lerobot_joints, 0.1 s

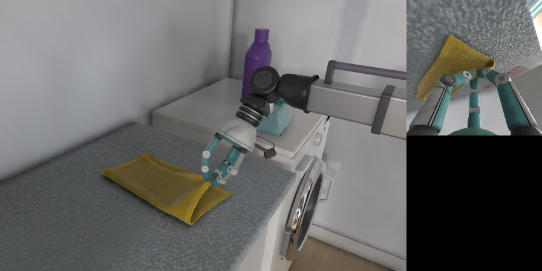R joints 2 111 112 34 -79 -98, 766 92 894, 22 55 -81, -10 83 54, 3, tips 0 -6 146, 9 6 147, -9 6 146. Torso joints 610. Camera 469 631 1303, 47 -77 -44, -85 -53 3
{"j1.pos": 1.9, "j2.pos": 111.3, "j3.pos": 111.9, "j4.pos": 33.6, "j5.pos": -78.5, "j6.pos": -97.6, "grip.pos": 2, "thumb_x.pos": 0.0, "thumb_y.pos": -5.6, "thumb_z.pos": 146.3, "index_x.pos": 9.3, "index_y.pos": 6.3, "index_z.pos": 147.2, "middle_x.pos": -9.3, "middle_y.pos": 5.9, "middle_z.pos": 146.3, "t1.pos": 610.1}

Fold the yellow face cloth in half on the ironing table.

{"j1.pos": 1.6, "j2.pos": 111.8, "j3.pos": 112.4, "j4.pos": 29.2, "j5.pos": -79.6, "j6.pos": -99.3, "grip.pos": 29, "thumb_x.pos": 0.0, "thumb_y.pos": 24.0, "thumb_z.pos": 123.7, "index_x.pos": -28.1, "index_y.pos": -16.6, "index_z.pos": 110.4, "middle_x.pos": 26.1, "middle_y.pos": -15.3, "middle_z.pos": 111.9, "t1.pos": 610.1}
